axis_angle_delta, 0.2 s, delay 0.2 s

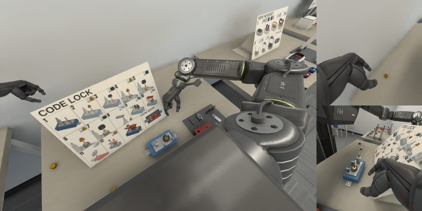R 306 -231 110, -47 9 -88, 12 99 3, 24, tips 12 14 104, 13 65 105, 5 36 62, -8 34 55, -19 34 49. L 631 240 179, -15 -34 -93, -91 41 0, 16, tips 13 -19 104, 13 -60 105, 5 -36 62, -8 -34 55, -18 -33 50. Base. Camera 114 -37 549, 48 -29 -83, -52 -86 0

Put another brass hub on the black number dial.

right position: 0.1 0.0 0.0; gripper: 2.4; thumb: 0.0 0.0 0.0; index: 0.0 0.0 0.0; middle: 0.0 0.0 -0.1; ring: 0.0 0.0 0.0; little: 0.0 0.0 0.0
left position: 0.7 -1.2 -2.5; gripper: 1.6; thumb: 0.0 0.0 0.0; index: 0.0 0.0 0.0; middle: 0.0 0.0 0.0; ring: 0.0 0.0 0.0; little: 0.0 0.0 0.0
